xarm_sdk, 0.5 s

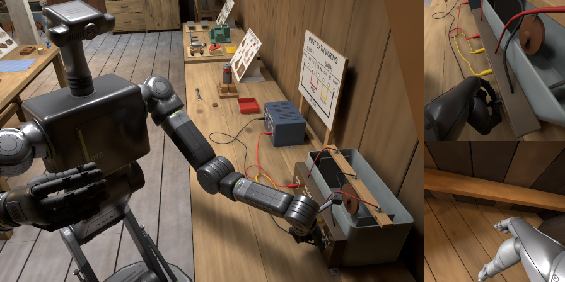R 404 -179 522, 25 96 9, 86 -26 43, 96, tips 15 -12 123, 21 106 124, 4 106 125, -13 107 122, -28 104 102. L 599 330 45, 49 13 -86, 75 -57 34, 2, tips 18 -33 107, 21 -56 109, 6 -45 62, -10 -43 56, -22 -42 51. Base. Camera 831 -324 840, -60 58 -55, 71 70 -3
right.set_servo_cartesian([404.2, -179.1, 522.2, 77.9, -64.0, 176.4])
right.set_gripper_position(850)
right.move_thumb(15.0, -12.0, 123.1)
right.move_index(21.1, 105.7, 124.2)
right.move_middle(4.0, 106.3, 125.3)
right.move_ring(-12.5, 106.7, 121.6)
right.move_little(-28.1, 104.4, 102.2)
left.set_servo_cartesian([598.6, 330.4, 45.0, 158.6, -22.5, 60.9])
left.set_gripper_position(21)
left.move_thumb(18.3, -33.4, 106.8)
left.move_index(20.7, -56.5, 108.8)
left.move_middle(6.3, -45.0, 62.0)
left.move_ring(-10.0, -43.0, 55.6)
left.move_little(-21.7, -42.4, 50.9)
base.move(0.0, 0.0, 0.0)

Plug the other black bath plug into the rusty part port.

right.set_servo_cartesian([403.8, -179.3, 522.3, 78.0, -64.0, 176.3])
left.set_servo_cartesian([598.5, 330.5, 45.3, 158.5, -22.5, 61.0])
left.set_gripper_position(128)
left.move_thumb(17.3, -23.2, 106.0)
left.move_index(18.3, -69.2, 107.8)
left.move_middle(6.3, -44.0, 67.0)
left.move_ring(-10.0, -41.0, 59.6)
left.move_little(-21.7, -40.4, 52.9)
base.move(-0.1, -0.1, 0.0)
